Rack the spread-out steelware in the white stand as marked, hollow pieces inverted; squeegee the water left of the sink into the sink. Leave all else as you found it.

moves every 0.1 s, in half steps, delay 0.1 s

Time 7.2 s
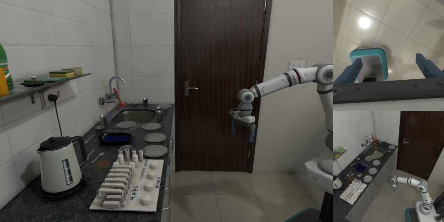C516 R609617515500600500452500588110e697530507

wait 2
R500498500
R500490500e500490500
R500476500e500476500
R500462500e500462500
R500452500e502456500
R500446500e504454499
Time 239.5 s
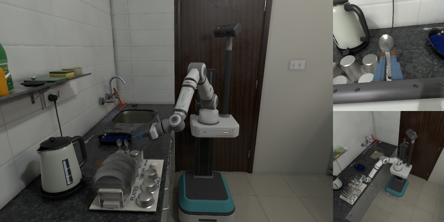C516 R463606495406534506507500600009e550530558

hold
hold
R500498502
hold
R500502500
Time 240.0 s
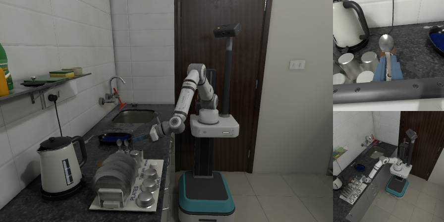C516 R463608495406534506507500600009e550531558

R500514500
R500528500
R500546500
R500554502
R500544502500500502500
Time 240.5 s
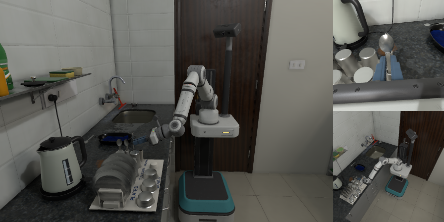C516 R463615495406534506507500600009e548536554

R500528500500500502510
R500512500500500500500
hold
hold
hold
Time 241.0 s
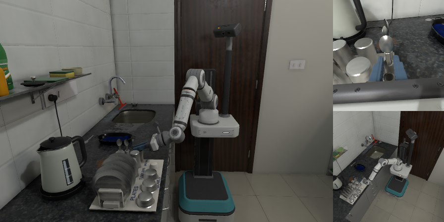C516 R463620495406534506507500600019e548538553

hold
hold
hold
R514494499
R527488500
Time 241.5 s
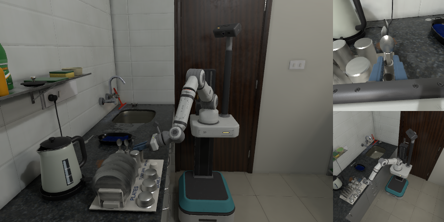C516 R463620495406534506507500600019e548538553

R536480506495504497500
R535474516488508495500
R523466536475516490500
R507462556464524486517
R488464571455528482500
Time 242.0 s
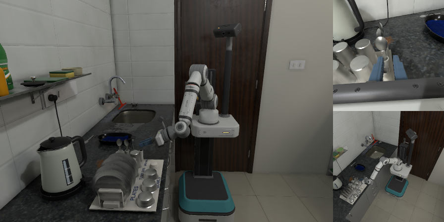C516 R470614500409540509515513598019e553527560

R473472576452530481500
R458480580450532479500
R446486583450532479500
R432494585450532479500
R421500583452532479500
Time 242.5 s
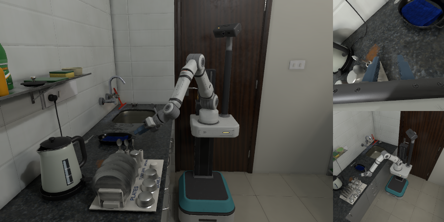C516 R460608521421560510546547575036e547515577

R413508581452532479500
R406512580450532481500
R400516578450532481500
R397520575452530481500
R398524570455528482500
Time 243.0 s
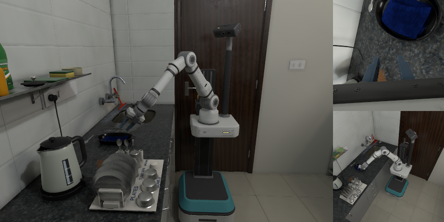C516 R435611543436577500573561531036e533516591

R403524565455528484500
R409522557457526484500
R412522552459524485500
R411524550459526485500
R409528551457528484500
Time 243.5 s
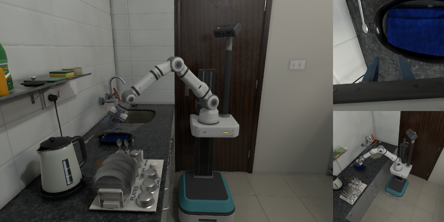C516 R410618559446583482584552488036e515526601

R407530549455530482500
R407530547452530481500
R411528540450530481500
R420524534450530481500
R436518526455528484500
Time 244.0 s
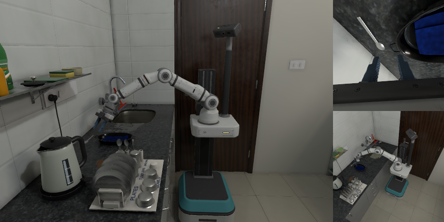C516 R385625571453579461582523448036e497548612

R453514520464522488500
R470508511475516492500
R483504504486510495500
R494502501493504498500
hold
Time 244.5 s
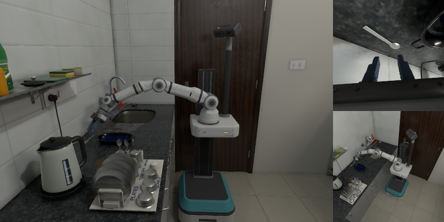C516 R376628574453573449574500433036e491559616

hold
R500498500
hold
hold
R495516495500508502500
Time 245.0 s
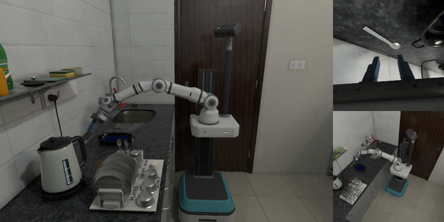C516 R376628574454572449574500433036e491559616

R490536492500514502500
R488550486
R487550489500504500500
R489540490
R492524494
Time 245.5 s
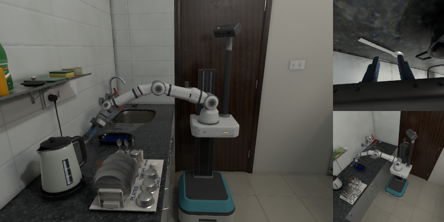C516 R373638572450572452569500428036e489566614

R497510497
hold
hold
R500502500500500500464
hold
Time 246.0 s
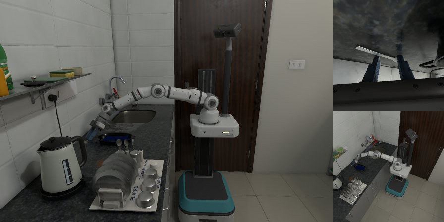C516 R373640571449572452569500428035e489568614

hold
R498502500
hold
hold
hold
